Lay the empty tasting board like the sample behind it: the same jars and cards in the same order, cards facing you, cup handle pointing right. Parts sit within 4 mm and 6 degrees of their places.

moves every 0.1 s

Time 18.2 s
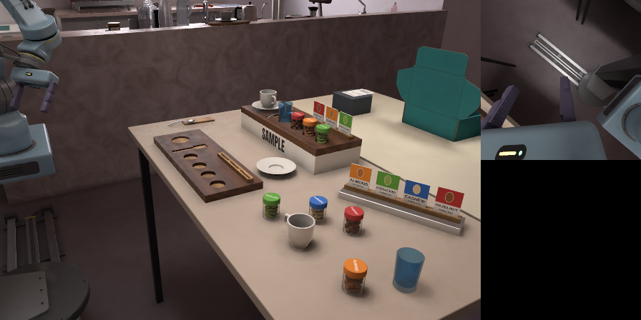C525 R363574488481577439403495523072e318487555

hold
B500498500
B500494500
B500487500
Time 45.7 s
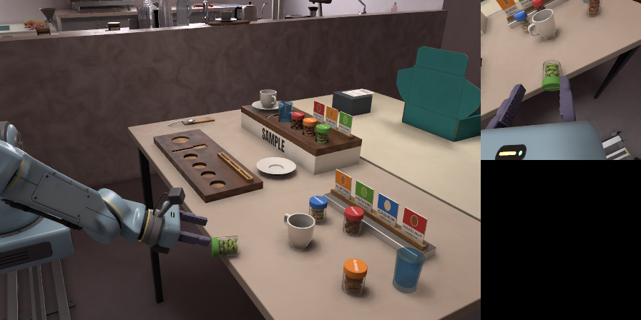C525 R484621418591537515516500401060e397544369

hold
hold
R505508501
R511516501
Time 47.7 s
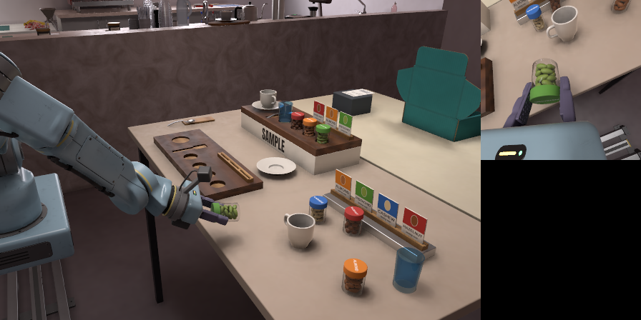C525 R491617435585550518520502402040e411530386

R491486554498496518500e513449566
R491487554498496518500e508454569
R491489550499497517500
R492492545499497515500
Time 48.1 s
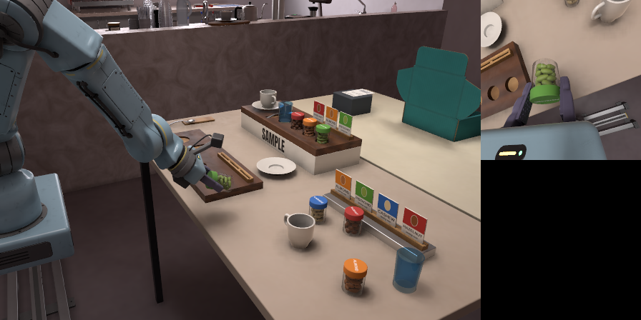C525 R487612458568571521524505403040e416511415

R494495540499497513500
R495498534499497511500
R496500527499498509500
R496501526499498508500
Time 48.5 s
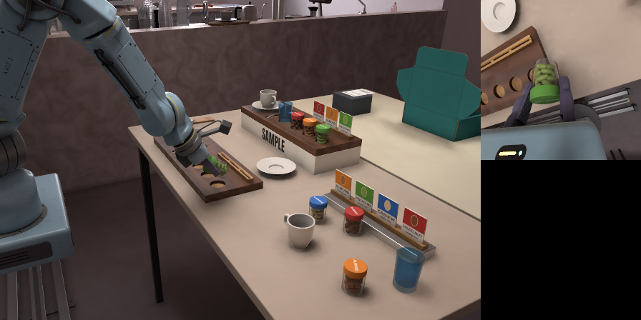C525 R485611473554581522527508404040e416504436

R496502526499498508500
R496501525499499508500
R496501523500499508500
R497501523500498507500
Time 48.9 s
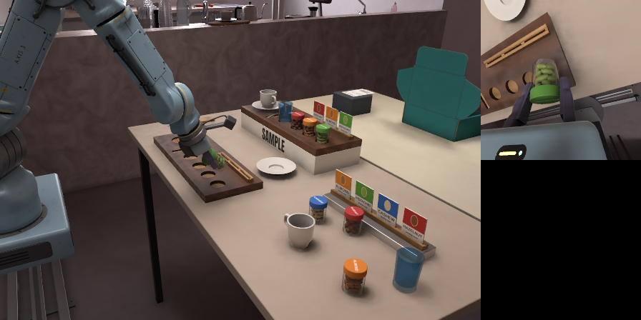C525 R483611485543587523528511405040e416501454

R497501523499498507500
R496501524499499507500e498502535
R496501528499498508500e499504533
R497502523497493507500
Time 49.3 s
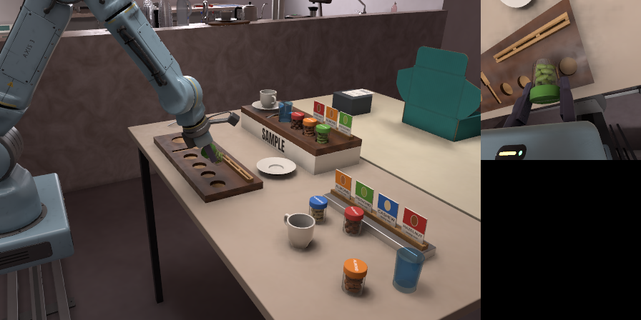C525 R482612495532592523529513405040e415502470

R498501513495484501500
R499500503492473494500
R500499499488460490500
R500500501485451488500
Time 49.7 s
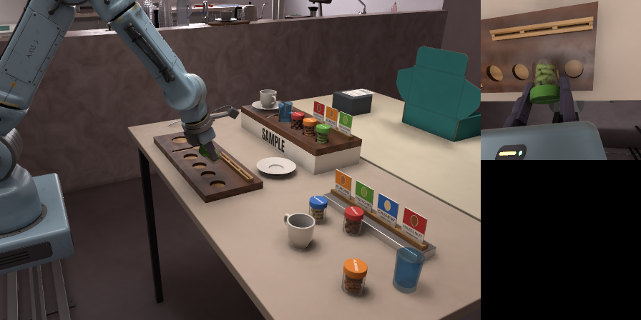C525 R481612499529593523557503418040e416503471

R500500500485449488500
R500500500485450488500
R500499500485449488500
R500499500485449488500
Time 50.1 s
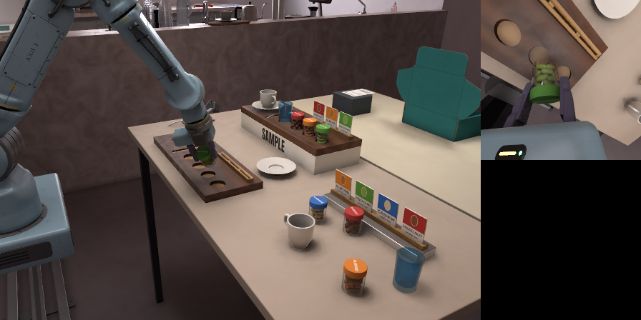C525 R481612499529593523595475483040e418503465

R500500500485450488500
R500500501485450488500
R500500501484449487500e505502485
R500500500485449487500
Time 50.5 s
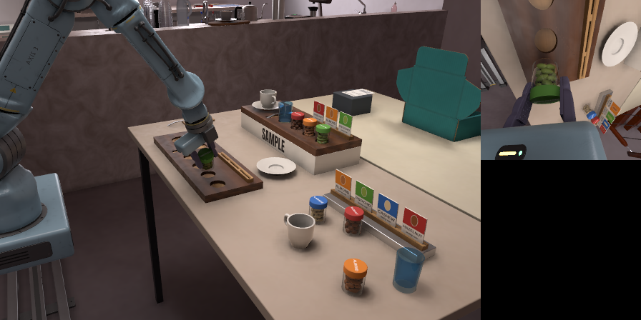C525 R481612499528593523565464567040e420504459

R500500500485449488500
R500499500485450488500
R500499500485450487500
R500500500485450487500
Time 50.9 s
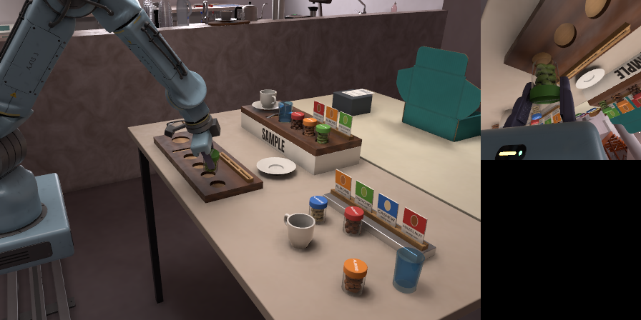C525 R481612499528593523492479597040e422505452

R499500500485449487500
R499503500488459490500
R500509500493480495500
R500511501498495498500
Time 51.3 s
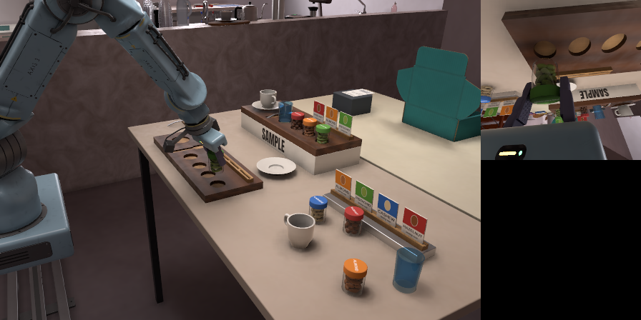C525 R481614499528593523439500579040e425507449

R499507500
R499501499500500500500
R500500500
hold
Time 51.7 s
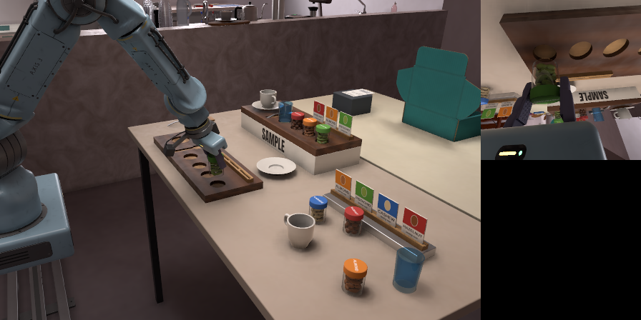C525 R481615499529593523438500579040e425508450

hold
R501508500500502500500
R501516500500503500500
R501517500500503500500
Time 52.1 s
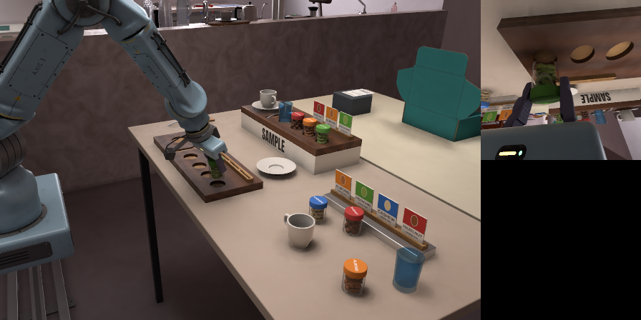C525 R481619499529593522440500580040e427509453

R500513499
R500511499
R500509500
R499506500
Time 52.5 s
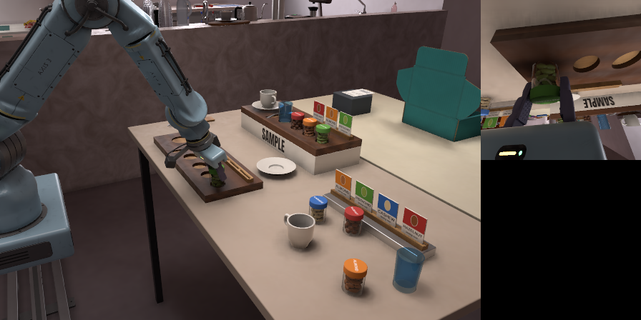C525 R482624499530593522441500581040e429511457

hold
hold
R500500500500500501510
R500500500500500501509
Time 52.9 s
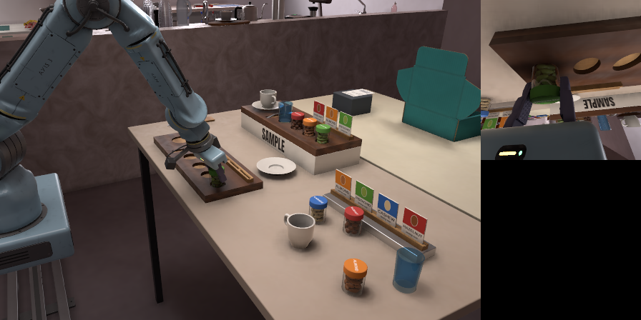C525 R481625499529593522441500581043e429511457

R500499500500500500500
hold
hold
R499500501
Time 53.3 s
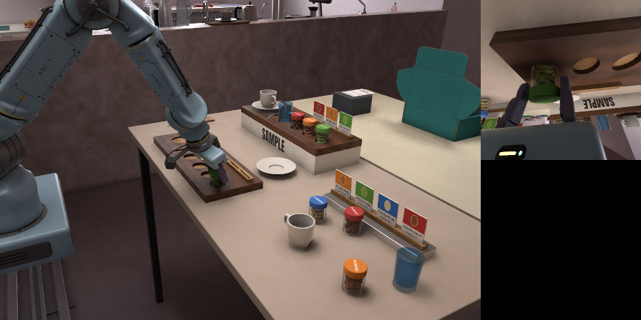C525 R481624499529593522441500581049e429511457

R498497502
R499488502
R500478501
R500467500
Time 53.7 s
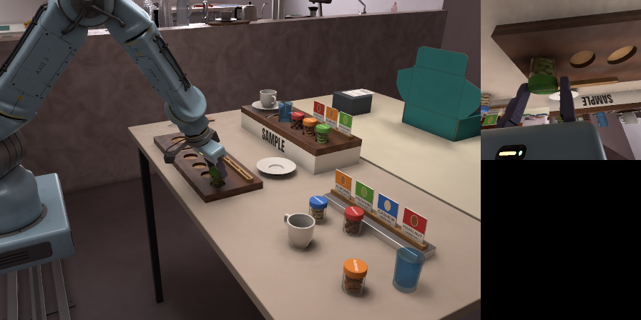C525 R481619499529593522441500581049e427509454

R500461500
R500465500
R500476501500501500500
R500487501503509502500
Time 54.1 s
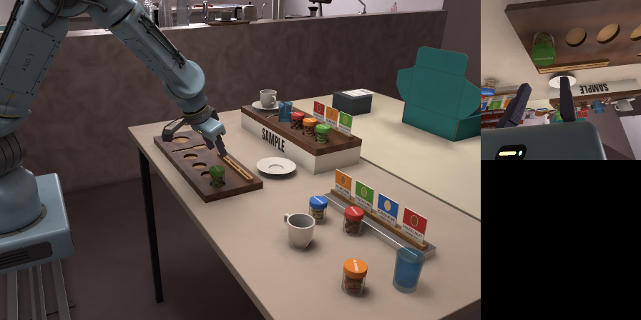C525 R481605499530593521442500581049e419504448

R500496500506520505500e497498501
R500501500510532508500
R500501500513541510500
R500500500514544510500
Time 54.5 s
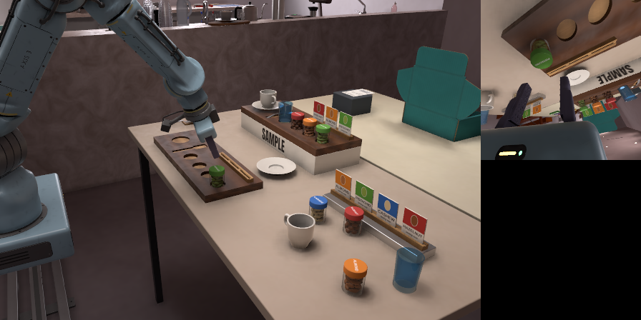C525 R481604499529593522475486596049e418502451

R501500500514545510473
R500500500514545511500
R500500500514546511500
R500500499514545511500
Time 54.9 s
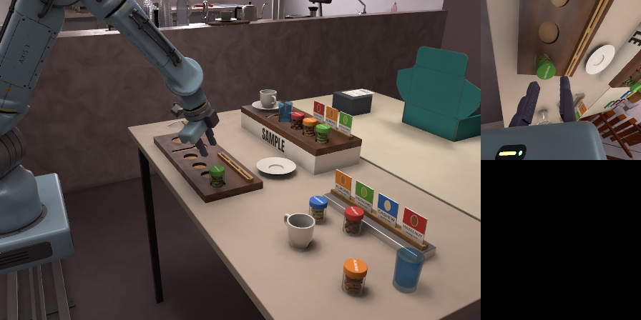C525 R481604499530593522551465579028e415501457

R500500500514545511500
R500500500514545511500e497498510
R500500500514545510500
R500500499514546510500
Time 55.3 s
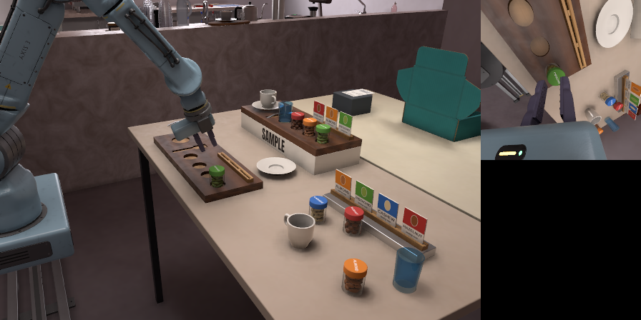C525 R481604499529593522592466519022e413500462

R500500500514545511500
R500500500514545511500
R500501500514545511500
R500500500514546510500e496500510
